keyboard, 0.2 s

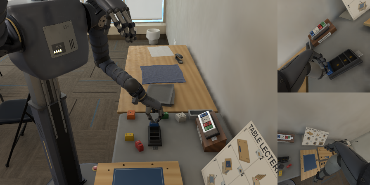R -68 206 732, 0 100 0, 79 0 -61, 96, tips 15 -12 123, 21 106 124, 4 106 125, -13 107 122, -28 104 102. L 63 713 948, 2 100 -1, -100 2 2, 6, tips 16 -37 123, 23 -56 124, 6 -59 124, -10 -40 66, -21 -39 60. Base. Camera 1517, -1 50 87, 100 2 0

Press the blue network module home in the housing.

L> f2 z27 thumb -1 2 0 index 0 -2 0 middle -1 -2 1
